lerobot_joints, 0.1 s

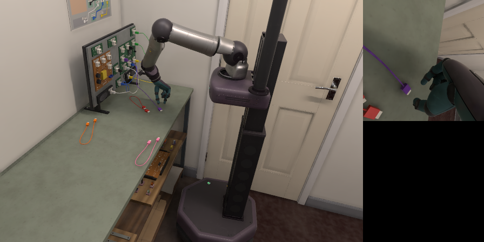R joints -17 75 -44 91 -143 -59 -101, 431 -119 907, -14 44 -89, -59 -76 -28, 18, tips 15 24 125, 15 70 125, 6 43 74, -10 40 66, -22 39 60. Torso joints 866. Base. Camera 120 1258 1667, 11 -84 -53, -98 -17 7
{"j1.pos": -16.5, "j2.pos": 74.7, "j3.pos": -43.6, "j4.pos": 90.6, "j5.pos": -142.8, "j6.pos": -59.4, "j7.pos": -101.5, "grip.pos": 19, "thumb_x.pos": 15.2, "thumb_y.pos": 23.7, "thumb_z.pos": 124.8, "index_x.pos": 15.5, "index_y.pos": 69.9, "index_z.pos": 125.4, "middle_x.pos": 6.3, "middle_y.pos": 43.2, "middle_z.pos": 74.4, "ring_x.pos": -9.7, "ring_y.pos": 39.9, "ring_z.pos": 65.8, "little_x.pos": -21.5, "little_y.pos": 38.8, "little_z.pos": 59.9, "t1.pos": 866.1, "forward.pos": 0.0, "left.pos": 0.0, "turn_left.pos": 0.0}

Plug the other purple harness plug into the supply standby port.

{"j1.pos": -16.5, "j2.pos": 82.9, "j3.pos": -46.6, "j4.pos": 78.8, "j5.pos": -145.0, "j6.pos": -73.2, "j7.pos": -96.8, "grip.pos": 19, "thumb_x.pos": 15.3, "thumb_y.pos": 23.7, "thumb_z.pos": 124.8, "index_x.pos": 14.8, "index_y.pos": 69.1, "index_z.pos": 125.9, "middle_x.pos": 6.2, "middle_y.pos": 43.3, "middle_z.pos": 74.5, "ring_x.pos": -9.7, "ring_y.pos": 39.8, "ring_z.pos": 65.8, "little_x.pos": -21.4, "little_y.pos": 38.8, "little_z.pos": 60.0, "t1.pos": 865.6, "forward.pos": 0.0, "left.pos": 0.0, "turn_left.pos": 0.0}
